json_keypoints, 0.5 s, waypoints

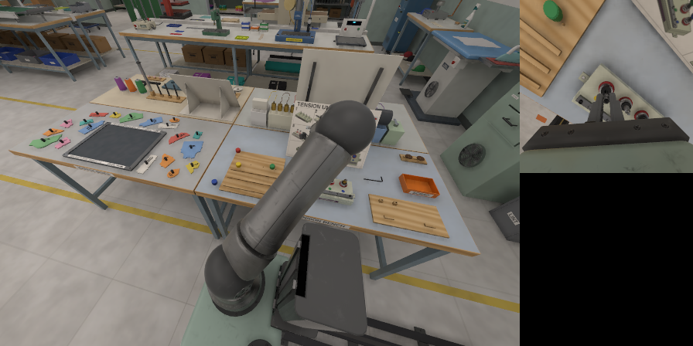R -131 -516 95, 0 0 -100, -70 -71 0, 11. Base. Camera -48 76 735, 16 -62 -77, -97 -25 0
{"arm": {"points": [-130.8, -515.7, 215.3, -120.0, -504.7, 95.3, -141.7, -526.9, 95.3]}, "base": [0.0, 0.0, 0.000]}

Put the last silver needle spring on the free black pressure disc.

{"arm": {"points": [-130.9, -515.6, 202.3, -121.4, -506.0, 82.3, -140.4, -525.4, 82.3]}}
